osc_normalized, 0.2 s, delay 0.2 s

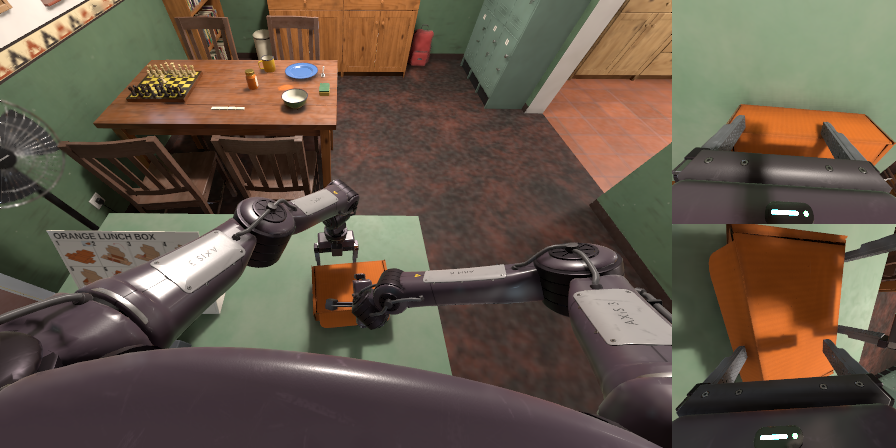R 382 -29 96, 42 8 -90, 88 20 43, 110. L 502 57 75, -20 -5 -98, 22 -98 0, 110. Base. Camera 128 9 850, 56 7 -83, 13 -99 0

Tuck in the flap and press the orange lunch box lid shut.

[0.005, -0.004, 0.029, 0.000, 0.000, 0.000, -0.99, -0.002, 0.001, 0.001, 0.000, 0.000, 0.000, -1.00, 0.000, 0.000, 0.000]
